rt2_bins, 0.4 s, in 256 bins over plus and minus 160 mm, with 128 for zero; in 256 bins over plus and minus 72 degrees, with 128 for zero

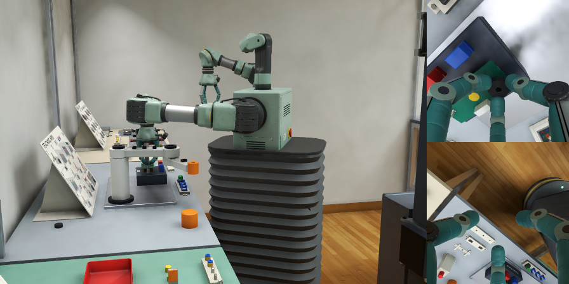R 422 -519 298, 0 1 -100, -69 72 1, 49, tips 0 -33 147, 28 16 146, -28 16 147. L 513 1 98, 0 1 -100, -33 94 1, 19, tips 0 18 146, 15 -8 146, -15 -9 146. Base. Camera -338 1688 522, 31 -93 -18, -95 -31 -1

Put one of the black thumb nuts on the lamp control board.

0 128 128 128 128 128 128 167 128 128 128 128 128 128 128 128 128 128 128 123 128 128 128 247 128 128 128 128 128 128 128 128 128 128 128 128
